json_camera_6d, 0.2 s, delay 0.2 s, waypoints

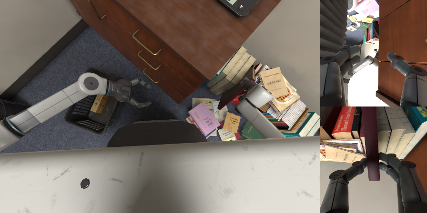R 502 -129 794, 35 -36 86, -78 -63 5, 17, tips 0 -18 145, 12 16 146, -12 16 146. L -57 -53 627, 82 11 56, 6 -99 10, 56, tips 0 37 146, 12 -36 147, -12 -36 147. Camera 1203, 2 -11 -99
{"right": {"position": [0.502, -0.129, 0.794], "rotation": [-0.525, 0.687, 0.502, -0.776, -0.629, 0.049], "gripper": 0.017, "thumb": [0.000, -0.018, 0.145], "index": [0.012, 0.016, 0.146], "middle": [-0.012, 0.016, 0.146]}, "left": {"position": [-0.057, -0.053, 0.627], "rotation": [-0.567, 0.042, 0.823, 0.065, -0.993, 0.096], "gripper": 0.056, "thumb": [0.000, 0.037, 0.146], "index": [0.012, -0.036, 0.147], "middle": [-0.012, -0.036, 0.147]}}

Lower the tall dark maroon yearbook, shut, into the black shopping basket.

{"right": {"position": [0.501, -0.126, 0.780], "rotation": [-0.527, 0.695, 0.489, -0.775, -0.629, 0.058], "gripper": 0.002, "thumb": [0.000, 0.008, 0.131], "index": [0.012, -0.006, 0.137], "middle": [-0.012, -0.005, 0.137]}, "left": {"position": [-0.057, -0.053, 0.615], "rotation": [-0.566, 0.051, 0.823, 0.072, -0.991, 0.111], "gripper": 0.057, "thumb": [0.000, 0.036, 0.146], "index": [0.012, -0.036, 0.147], "middle": [-0.012, -0.037, 0.147]}}
